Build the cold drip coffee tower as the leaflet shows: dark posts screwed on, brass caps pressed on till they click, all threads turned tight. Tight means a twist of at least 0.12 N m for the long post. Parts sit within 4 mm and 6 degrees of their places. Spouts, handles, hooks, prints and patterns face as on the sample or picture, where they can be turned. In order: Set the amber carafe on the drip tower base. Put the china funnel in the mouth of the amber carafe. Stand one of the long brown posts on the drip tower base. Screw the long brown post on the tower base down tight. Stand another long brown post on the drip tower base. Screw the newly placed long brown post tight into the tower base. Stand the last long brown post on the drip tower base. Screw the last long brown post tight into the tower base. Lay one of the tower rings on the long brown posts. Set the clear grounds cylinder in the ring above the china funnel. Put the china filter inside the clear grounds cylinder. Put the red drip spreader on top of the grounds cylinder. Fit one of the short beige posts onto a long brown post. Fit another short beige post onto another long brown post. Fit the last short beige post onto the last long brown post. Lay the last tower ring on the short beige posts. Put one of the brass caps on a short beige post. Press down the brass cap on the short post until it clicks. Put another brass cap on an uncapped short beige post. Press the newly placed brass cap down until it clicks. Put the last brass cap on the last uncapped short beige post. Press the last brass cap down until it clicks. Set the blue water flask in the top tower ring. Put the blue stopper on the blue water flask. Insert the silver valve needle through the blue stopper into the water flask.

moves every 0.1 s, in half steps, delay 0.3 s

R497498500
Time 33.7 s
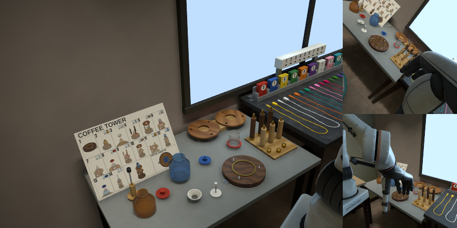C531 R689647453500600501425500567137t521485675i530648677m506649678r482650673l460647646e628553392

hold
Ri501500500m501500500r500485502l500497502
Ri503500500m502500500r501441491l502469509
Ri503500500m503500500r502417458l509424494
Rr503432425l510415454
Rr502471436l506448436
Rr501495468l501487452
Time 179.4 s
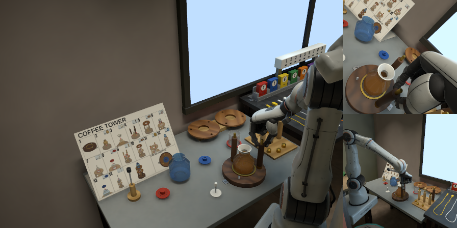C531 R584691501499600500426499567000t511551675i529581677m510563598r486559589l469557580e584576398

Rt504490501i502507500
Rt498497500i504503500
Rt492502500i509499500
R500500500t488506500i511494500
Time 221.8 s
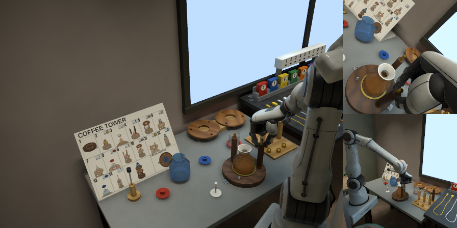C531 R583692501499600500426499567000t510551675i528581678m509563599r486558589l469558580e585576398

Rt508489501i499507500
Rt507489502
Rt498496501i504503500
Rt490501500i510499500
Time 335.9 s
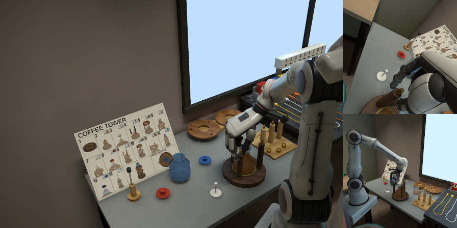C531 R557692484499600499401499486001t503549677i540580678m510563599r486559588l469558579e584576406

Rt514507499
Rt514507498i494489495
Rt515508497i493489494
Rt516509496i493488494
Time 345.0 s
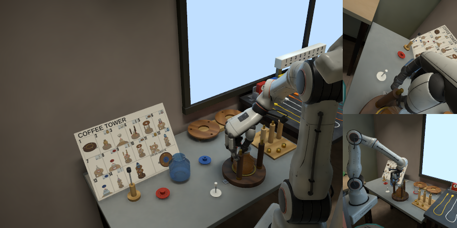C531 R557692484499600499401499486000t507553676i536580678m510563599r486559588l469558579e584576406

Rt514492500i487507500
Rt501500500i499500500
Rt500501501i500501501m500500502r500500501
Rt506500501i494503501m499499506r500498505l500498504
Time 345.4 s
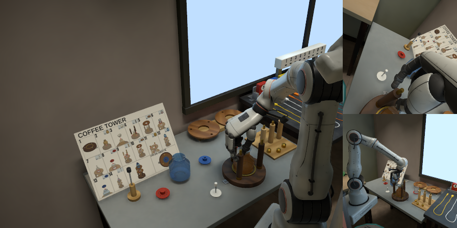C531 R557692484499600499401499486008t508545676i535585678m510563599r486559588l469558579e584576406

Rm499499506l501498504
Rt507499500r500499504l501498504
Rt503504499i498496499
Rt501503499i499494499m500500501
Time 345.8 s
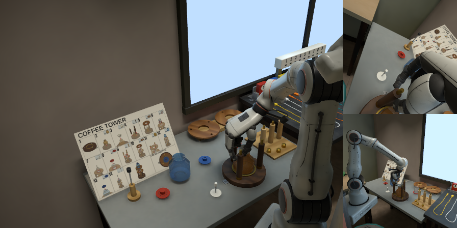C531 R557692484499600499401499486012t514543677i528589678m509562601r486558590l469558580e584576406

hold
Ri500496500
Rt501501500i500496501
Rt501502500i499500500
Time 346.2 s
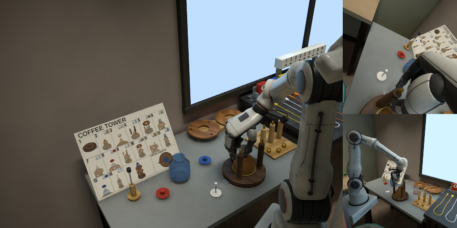C531 R557692484499600499401499486011t521542677i522587678m509562605r486557593l470556584e584576406

Rt501508498i500495498m500500498r500500498l500500499
Rt502515496i502490496m500499495r500500496l500500496
Rt502517495i502487495m500499495r500500496l501501496
Rm500500495r500500496l501501496
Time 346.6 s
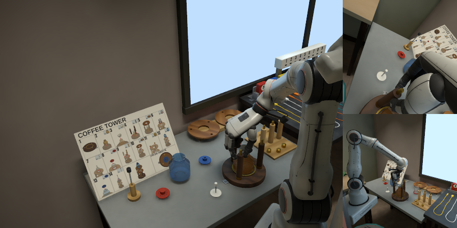C531 R557692484499600499401499486010t521542677i522585678m509562606r486557593l470556584e584576406

Rt502516496i502487496m500500495r500500496l501501496
Rr500500496
Rm500500496r499501496l500501497
Rm500500496r499501496l500501497
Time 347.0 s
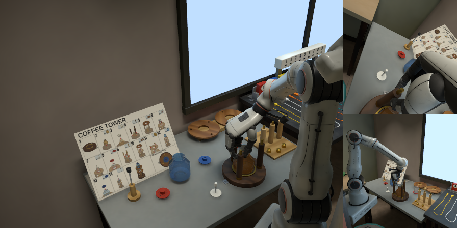C531 R557692484499600499401499486008t521544676i522584677m509562600r486557588l470557579e584576406

hold
Rm500500496r500501497l500501497
hold
Rm500501497r500502498l500501498
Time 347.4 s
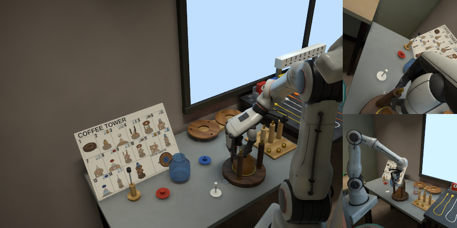C531 R557692484499600499401499486008t521544676i522583678m509562594r486558583l470558575e584576406

hold
Rm500502498r499502499
hold
hold
hold
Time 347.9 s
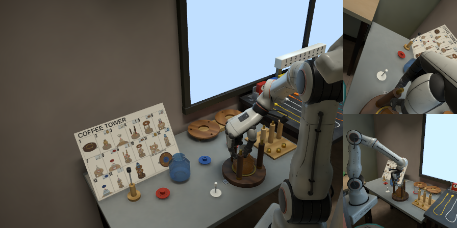C531 R557692484499600499401499486009t521544676i522583678m509564590r486560580l469559572e584576406

Rt501513497m500500501r500500501l500500501
Rt500500499i500500499m500500503r500499502l500499502
Rt500495500i501505500m500499504r500499503l501499503
Rt495497500i505504500m500499504r500499503l501499503
Rt489501500i511500500m500500503r500500503
Rt484506500i514494500m500500502r500500503l501500502
Rt486509500i512492500m500500502
Rt495510500i504491500m500500502l500500502
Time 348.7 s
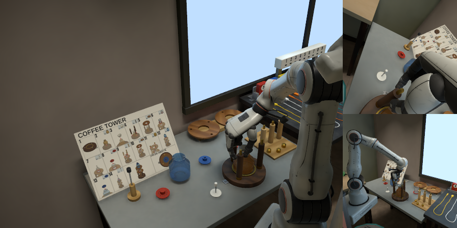C531 R557692484499600499401499486014t519540676i524587678m509564593r486559583l469558575e584576406

Rt506512499i497488497r500499501
Rt512514498i493485495m500500502r500499501
Rt513508500i493488496r500500501l501500501
Rt512507500r500500501
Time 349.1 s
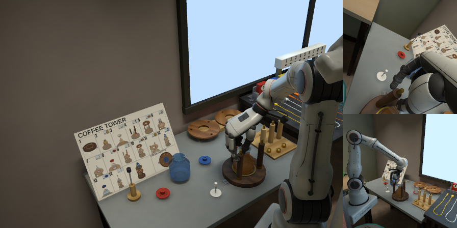C531 R557692484499600499401499486002t503548677i540579678m509564596r486559586l469558577e584576406

Rt513507499i494489495
Rt514508498i494488495r500500501
Rt515508497i493488494
R503500500500500500500t516508497i493487494m500500501
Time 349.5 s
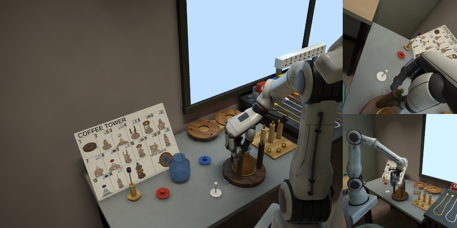C531 R557692484499600499401499486000t507552677i536578678m509564598r486559587l469558579e584576406

Rt516509497i494487494
Rt516510497i495486495
Rt515510497i497486495
Rt510493501i497502500
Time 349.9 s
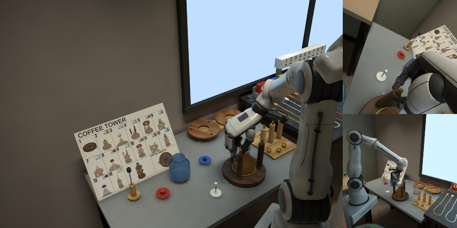C531 R556692485499600499401498485000t509551675i530581678m509564598r486559588l469558579e584576406

Rt508490502i499505500
Rt507489502i499507500
Rt500495500i503504500
Rt492500500i509500500
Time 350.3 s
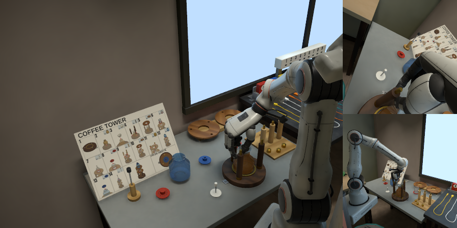C531 R556692485498600499401498485002t513550675i523582678m509564599r486559588l469558579e584576407

Rt486505500i514495500
Rt485509500i514492500
Rt491509500i507492500
Rt501511499i499490498
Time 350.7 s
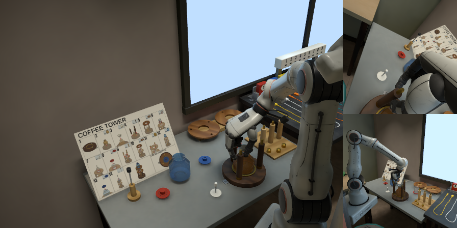C531 R557692484499600499401499486015t517539677i527588678m509564599r486559588l469558579e585576406

Rt510513499i493486496
Rt512514498i492484495
Rt513507500i494488496
Rt513507499i494488495
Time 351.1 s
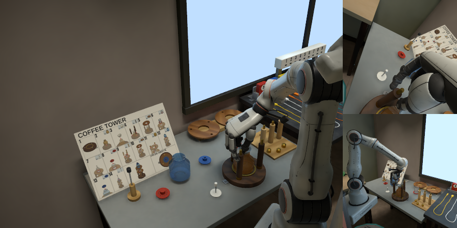C531 R557692484499600499401499486000t504550677i539579678m509564599r486559588l469558579e584576406

Rt514507498
Rt514508497i493488494
Rt515509497i493488494
Rt516510497i493487494
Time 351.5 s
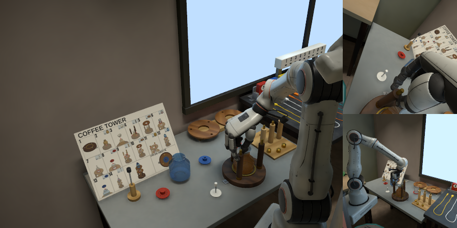C531 R557692484499600499401498485000t507552677i536579679m509564599r486559588l469558579e584576406

Rt516510497i495486494
Rt516510497i497486495
Rt515511497i499486495
Rt508492501i498504500
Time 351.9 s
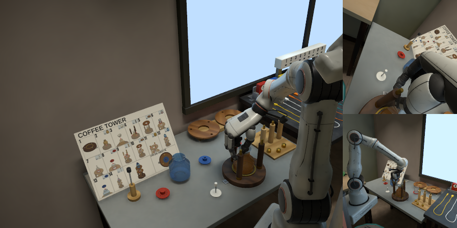C531 R556692485498600499401498485001t511551675i527581678m509564599r486559588l469558579e584576407

Rt508489501i499507500
Rt506490501
Rt496497500i506502500
Rt488503500i512498500
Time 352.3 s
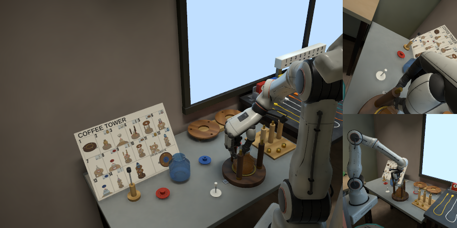C531 R557692485499600499401498485007t516546676i523583678m509564599r486559588l469558579e584576407

Rt484507500i514493500
Rt488509500i510492500
Rt497510500i503491499
Rt507513499i496488497
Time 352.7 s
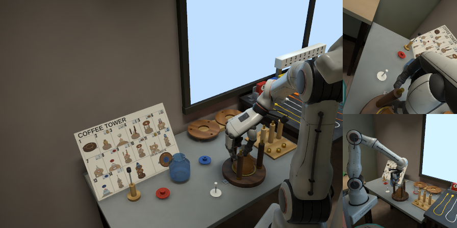C531 R557692484499600499401499486012t511542676i532586678m509564599r486559588l469558579e585576406

Rt512514498i492484495
Rt513507500i493487496
Ri494488496
Rt513507499i494488495
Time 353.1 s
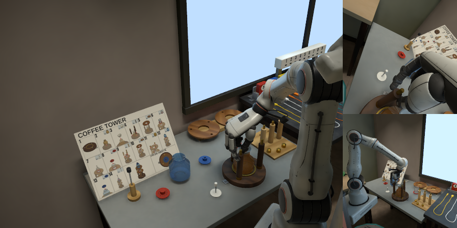C531 R557692484499600499401498486000t506553676i538578678m509564599r486559588l469558579e584576406

Rt514507498i494488494
Rt515508497i493488494
Rt516508497i494487494
Rt516509497i495487494
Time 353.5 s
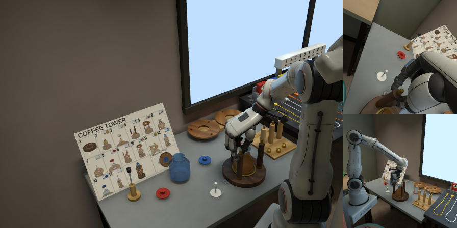C531 R556692484499600499401498485000t507552676i534579679m509564599r486559588l469558579e584576406

Rt516509497i496486495
Rt515510497
Rt509492502i497503500
Rt508489502i499506500
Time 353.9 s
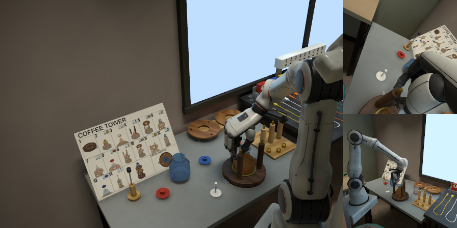C531 R556692485498600499401498485000t511551675i527581678m509564599r486559588l469558579e584576407

Rt507489502i500507500
Rt499496500i504503500
Rt490501500i510499500
Rt485506500i514495500
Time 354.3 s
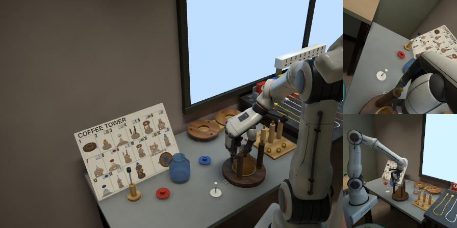C531 R557692485499600499401498485012t519542677i522586678m509564599r486559588l469558579e584576407

Rt486509500i513492500
Rt494509500i506492500
Rt504511499i498489498
Rt511514498i493485495
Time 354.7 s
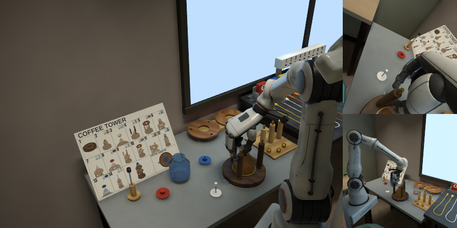C531 R557692484499600499401499486010t507543677i536584678m509564599r486559588l469558579e585576406

Rt511513498i492484495
Rt512507499i493488495
Rt512507499
Rt514508498i494488494
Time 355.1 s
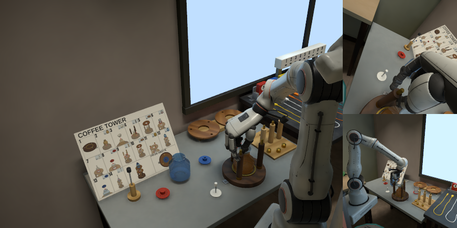C531 R557692484499600499401499486000t507552676i538578678m509564599r486559588l469558579e584576406

Rt514508497i493488494
Rt515509497i492488494
Rt516510497i493487494
Rt516511497i496486495
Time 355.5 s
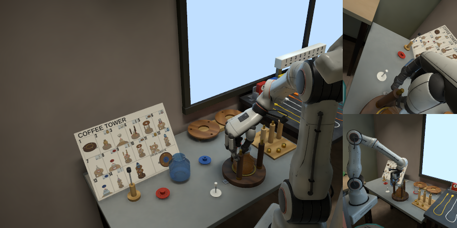C531 R557692484499600499401498485000t508551676i535579678m509564599r486559588l469558579e584576406

Ri498486495
Rt514511497
Rt508491501i498504500
Rt507488501i499507500
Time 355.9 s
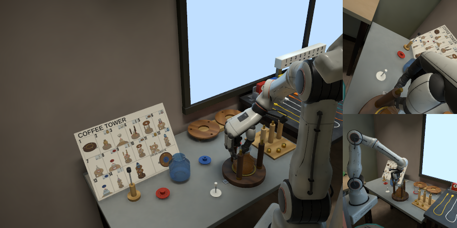C531 R556692485498600499401498485001t512550675i525581678m509564599r486559588l469558579e584576407

Rt505490501i502506500
Rt494498500i507502500
Rt487504500i513497500
Rt485508500i514493500
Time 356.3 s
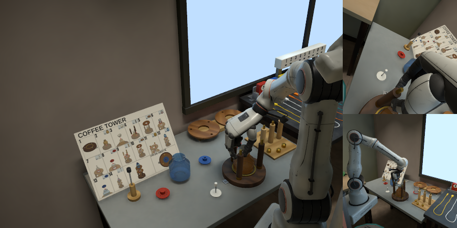C531 R557692484499600499401498485013t519541676i523586677m509564599r486559588l469558579e585576407

Rt490509500i509491500
Rt499510500i501490499
Rt508513499i494487497
Rt512514498i492484495
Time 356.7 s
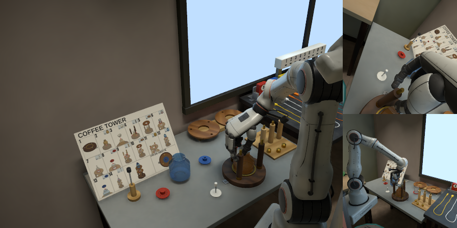C531 R557692484499600499401499486007t505545676i538582678m509564599r486559588l469558579e585576406

Rt513507500i494488496
Rt513507499i494488495
Rt514507499i494488495
Rt514508498i493488494
Rt515508497i493488494
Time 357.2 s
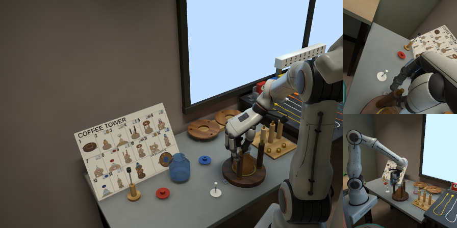C531 R557692484499600499401498486000t506553676i537578678m509564599r486559588l469558579e584576406

Rt516509497i493487494
Rt516509496i495487494
Rt516510497i496486495
Rt515510497
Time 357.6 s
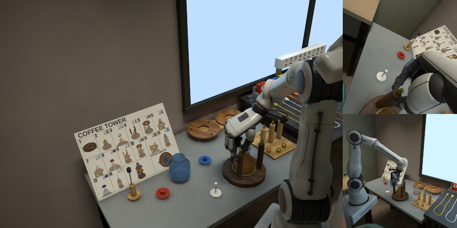C531 R556692485498600499401498485000t509551676i531581678m509564599r486559588l469558579e584576407

Rt509493502i498503500
Rt508489502i500507500
Rt506490501i500507500
Rt497496500i504503500
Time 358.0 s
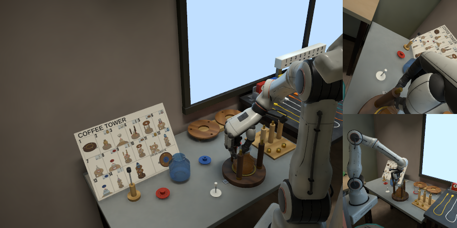C531 R556692485498600499401498485000t513551675i523581678m509564599r486559588l469558579e584576407

Rt489502500i511498500
Rt485507500i515494500
Rt487509500i513492500
Rt495509500i504491499
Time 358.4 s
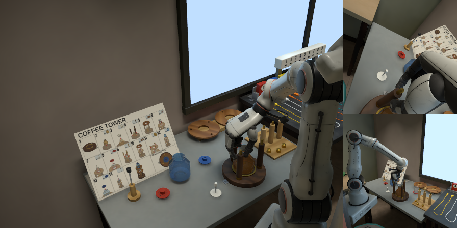C531 R557692484499600499401498485015t519540676i524588678m509564599r486559588l469558579e585576406

Rt505512499i496488497
Rt512514498i492485495
Rt513508499i493487496
Ri494488496
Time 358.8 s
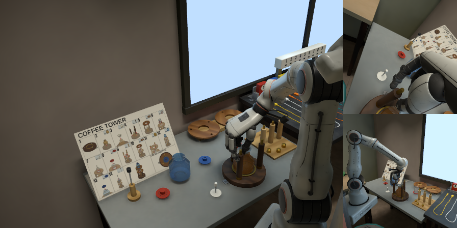C531 R557692484499600499401499486002t503548677i540580678m509564599r486559588l469558579e585576406

Rt513507499i494488495
Rt513508498i493488494
Rt515508497i493488494
Rt516509497i493487494
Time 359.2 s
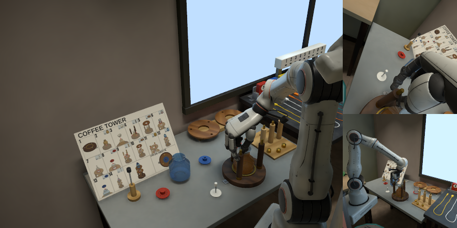C531 R557692484499600499401498486000t507552676i537578678m509564599r486559588l469558579e584576406

Rt516509497i494487494
Rt516510497i495486495
Rt515510497i498487495
R504498493t509493501i498502500
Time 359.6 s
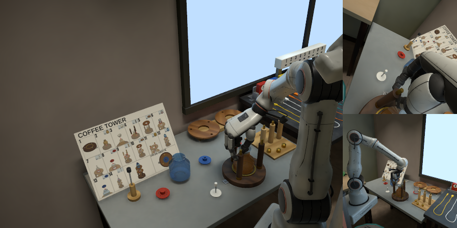C531 R556692485498600499401498485000t509551675i530581678m509564599r486559588l469558579e584576407

Rt508490501i499505500
Rt507490501i500507500
Rt500496500i503504500
Rt491500500i508500500
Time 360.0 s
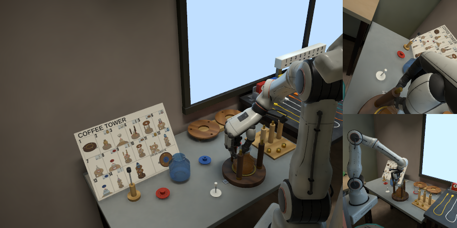C531 R556692485498600499401498485002t514549675i523582677m509564599r486559588l469558579e584576407

Rt485505500i513495500
Rt485509500i514492500
Rt492509500i508492500
Rt502511500i500490498
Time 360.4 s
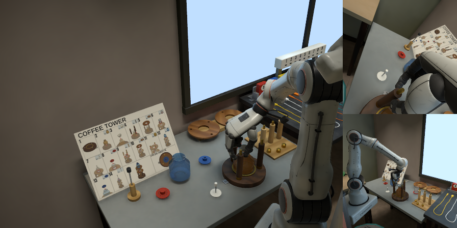C531 R557692484499600499401499486015t517540676i527588678m509564599r486559588l469558579e585576406

Rt510513499i493486496
Rt512513498i492484495
Rt512507499i493488496
Rt513507499
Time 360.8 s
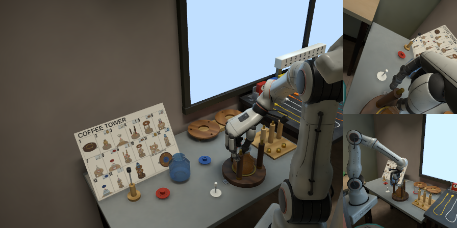C531 R557692484499600499401499486000t504550676i540578678m509564599r486559588l469558579e584576406

Rt514507499i494489495
Rt514508498i493488494
Rt515508497i493488494
Rt516509497i494487494
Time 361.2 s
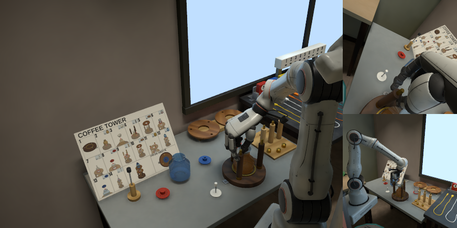C531 R556692484499600499401498486000t507552676i536578678m509564599r486559588l469558579e584576406

Rt516510497i495487495
Rt516510497
Ri498487495
Rt509492501i498504500
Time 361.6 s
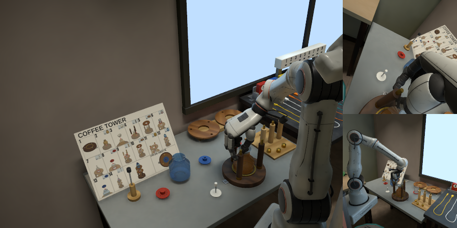C531 R556692485498600499401498485000t510551675i529581678m509564599r486559588l469558579e584576407

Rt508489502i499507500
Rt506490501i501507500
Rt496497500i506502500
Rt488503500i512498500
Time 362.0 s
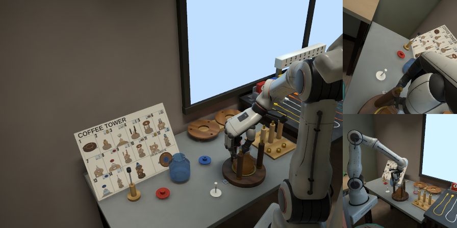C531 R556692485499600499401498485003t514549675i523582677m509564599r486559588l469558579e584576407

Rt484507500i514493500
Rt488509500i510491500
Rt497510500i503491499
Rt507513499i496488497
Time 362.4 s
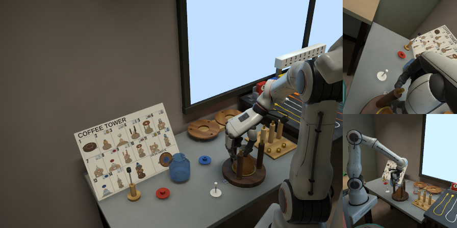C531 R557692484499600499401499486014t514540676i530587678m509564599r486559588l469558579e585576406

Rt512514498i492485495
Rt513507499i493488496
hold
Rt513507499i494488495
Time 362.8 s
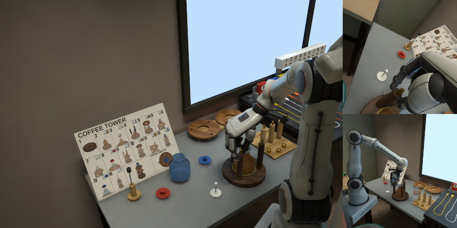C531 R557692484499600499401498486000t505552676i539578678m509564599r486559588l469558579e584576406

Rt514508498
Rt515508497i494488494
Rt516509497i494487494
Rt516509497i494487494
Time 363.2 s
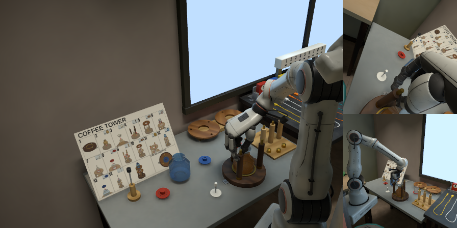C531 R556692484499600499401498485000t507552676i535579678m509564599r486559588l469558579e584576406

Rt516510497i495486495
Ri497486495
Rt509493502i496503500
Rt508490502i499506500
